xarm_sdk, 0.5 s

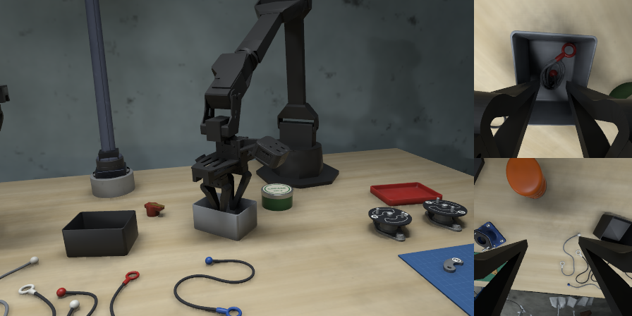R 249 -190 175, 1 -3 -100, -5 100 -3, 66. L 288 214 39, -3 2 -100, -65 76 3, 33. Camera 839 69 299, -92 28 -28, 30 95 -3
right.set_servo_cartesian([248.9, -189.8, 175.4, -178.3, 0.5, -177.0])
right.set_gripper_position(850)
left.set_servo_cartesian([287.8, 214.3, 39.2, 178.2, -0.5, -139.3])
left.set_gripper_position(430)

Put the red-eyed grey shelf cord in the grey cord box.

right.set_servo_cartesian([248.9, -189.6, 175.3, -178.3, 0.5, -176.9])
left.set_servo_cartesian([271.6, 232.7, 130.9, 179.1, -0.4, -139.2])
left.set_gripper_position(850)
